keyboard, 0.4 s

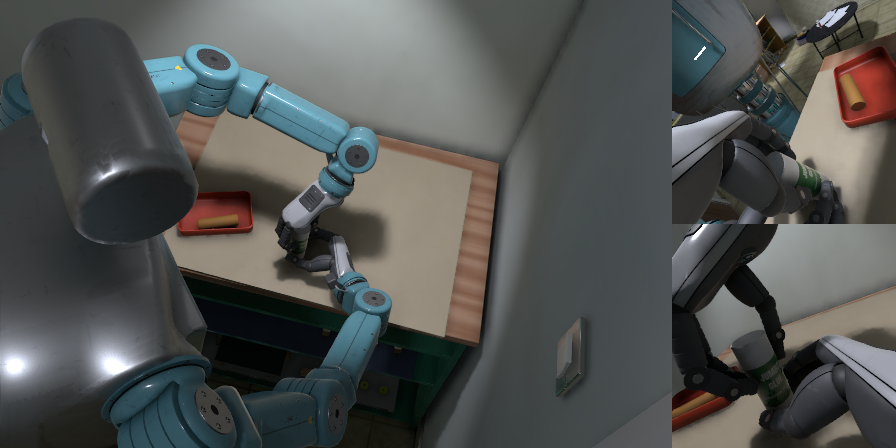R 44 1172 717, -84 41 35, 38 0 92, 32, tips 16 22 125, 22 69 125, 5 70 125. L 43 1121 714, -1 100 0, 76 1 65, 31, tips 19 -20 125, 24 -67 125, 5 -66 125. Base. Camera 1201, 8 83 55, 99 -10 0

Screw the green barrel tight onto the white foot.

R> d36 r21 s19 e2 z24 thumb -1 -11 0 index -1 11 0 middle 0 12 0 L> a3 r61 w4 q7 j1 z24 thumb -3 8 0 index 0 -14 0 middle 1 -16 0
